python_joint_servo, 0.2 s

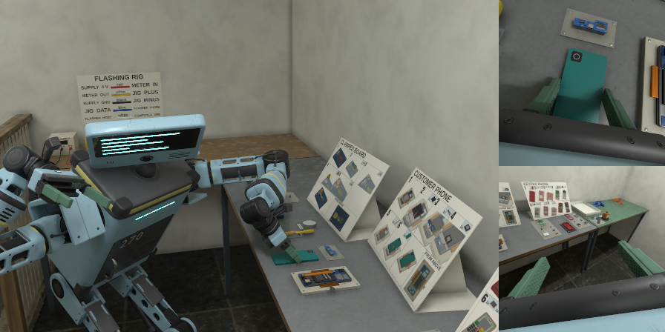R joints 54 86 52 138 -91 88 22, 376 -378 1171, 95 6 -30, 17 -92 35, 110. L joints 134 39 -104 118 -119 101 123, 546 244 818, 42 45 -79, 72 -70 -1, 67. Torso joints 264. Base. Camera 1224 -974 1540, -55 79 -29, 83 56 -3
right.servo_j([0.946, 1.497, 0.903, 2.409, -1.586, 1.528, 0.380])
right.gripper.move(0.110)
left.servo_j([2.347, 0.684, -1.808, 2.052, -2.080, 1.771, 2.140])
left.gripper.move(0.067)
torso.move(0.264)
base.move(0.000, 0.000, 0.000)

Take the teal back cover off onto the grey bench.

left.servo_j([2.345, 0.689, -1.808, 2.058, -2.087, 1.767, 2.146])
left.gripper.move(0.078)
